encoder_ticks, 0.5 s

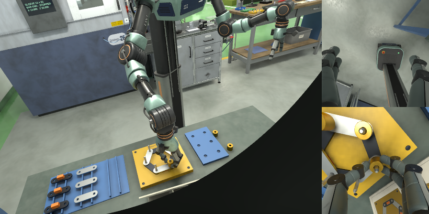R joints 4 44 58 48 -71 -36, 378 -599 51, 0 0 -100, 98 22 0, 18, tips 0 -18 146, 12 16 147, -12 17 147. L joints 18 4 97 5 -115 91, 497 260 210, 0 0 -100, 0 -100 0, 126, tips 0 75 145, 12 -74 147, -12 -74 147. Torso joints 945. Base. Camera 738 -942 680, -59 56 -58, 75 65 -14
2090,2554,2707,2591,1242,1640,18,0,-18,146,12,16,147,-12,17,147,2251,2097,3153,2100,740,3079,126,0,75,145,12,-74,147,-12,-74,147,945,0,0,2048

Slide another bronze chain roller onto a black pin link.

2094,2525,2856,2531,1142,1817,39,0,-28,146,12,28,147,-12,27,147,2253,2098,3149,2101,742,3079,126,0,75,145,12,-74,147,-12,-74,147,945,0,0,2048
